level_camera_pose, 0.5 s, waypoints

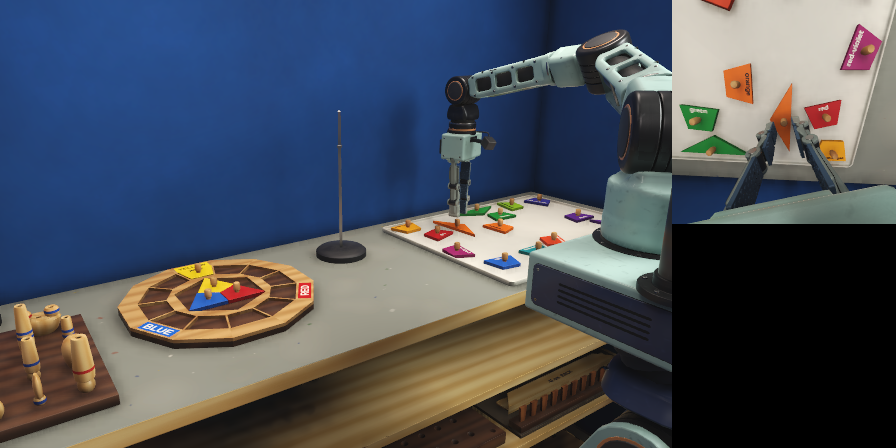R 295 384 1353, 0 100 -1, -62 -1 -78, 29. Base. Camera 448, 0 30 95, 100 2 0
R574596588500600499438499422029 B500500500

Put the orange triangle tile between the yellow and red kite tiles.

R574603589500600499438499422029
